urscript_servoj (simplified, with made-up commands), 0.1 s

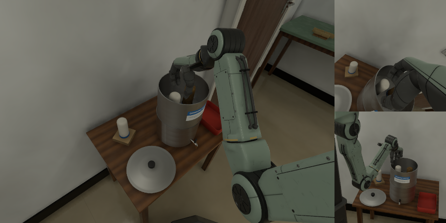R joints 0 7 121 8 -91 -10, 574 48 1005, 0 1 -100, 98 22 0, 57, tips 19 18 148, 30 94 150, 9 94 150, -13 48 80. Torso joints 744. Base. Camera 101 247 1434, 64 -21 -74, -23 -97 7
servoj([-0.0023, 0.1137, 2.1044, 0.1349, -1.5864, -0.1698])
rq_move(129)
set_thumb([0.019, 0.018, 0.148])
set_index([0.030, 0.094, 0.150])
set_middle([0.009, 0.094, 0.150])
set_ring([-0.013, 0.048, 0.080])
set_torso([0.744])
set_base([0.000, 0.000, 0.0000])

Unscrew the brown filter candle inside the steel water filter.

servoj([0.0912, 0.1976, 1.9869, 0.1707, -1.5545, -0.2327])
rq_move(128)
set_thumb([0.020, 0.018, 0.148])
set_index([0.031, 0.095, 0.150])
set_base([0.000, 0.000, -0.0001])
